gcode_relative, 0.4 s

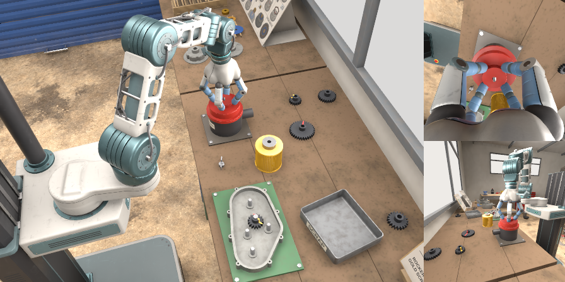R 529 238 129, 0 0 -100, 88 -48 0, 47, tips 0 -33 156, 33 0 157, 0 33 157, -33 0 157. Camera 305 -727 1024, 12 66 -74, 96 -25 -7

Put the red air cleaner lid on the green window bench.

G91 G1 X0.3 Y1.0 Z76.2 A0.0 B0.0 C0.0 S32.0
